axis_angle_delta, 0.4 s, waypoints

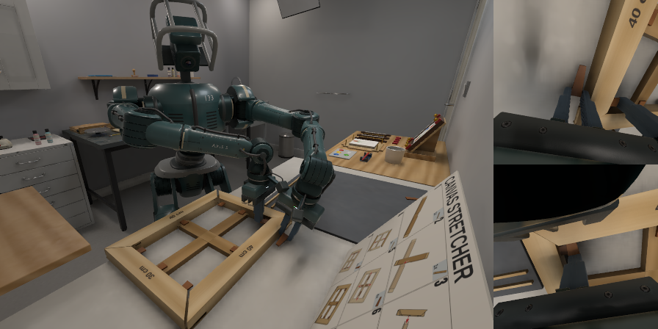R 453 103 31, 0 0 -100, 50 -86 0, 0. L 539 146 21, -25 -15 -96, -83 -48 29, 17. Base. Camera 976 -173 422, -85 39 -35, 41 91 0

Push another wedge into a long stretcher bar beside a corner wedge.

right position: 0.0 -0.1 0.1; rotation: 0.07 -0.82 -0.57 1.1
left position: -0.5 -0.3 -0.1; rotation: -0.49 0.50 -0.71 0.7; gripper: 0.0
base: 0.0 0.0 0.0
